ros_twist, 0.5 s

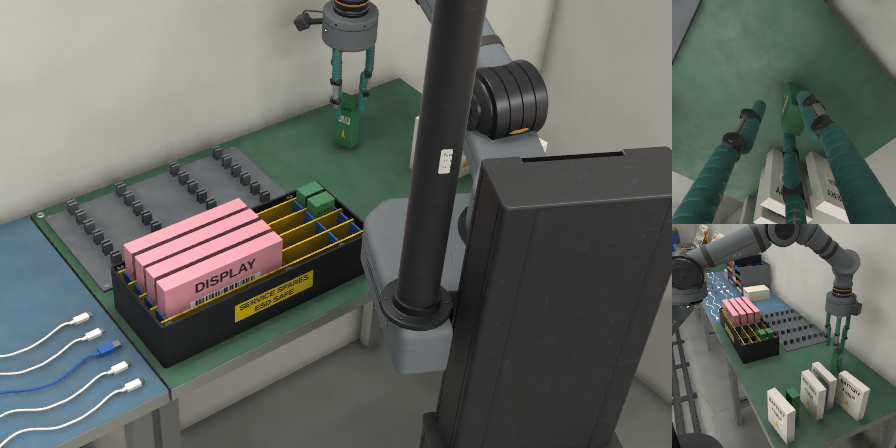R 681 98 102, 0 -1 -100, 95 32 0, 47. Base. Camera -936 491 1187, 75 -18 -64, -19 -98 6

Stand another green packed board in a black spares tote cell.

twist: {linear: {x: -0.072, y: 0.016, z: 0.206}, angular: {x: 0.01, y: -0.01, z: 0.50}}
gripper: {position: 0.035}
cmd_vel: {linear: {x: 0.000, y: 0.000}, angular: {z: 0.000}}
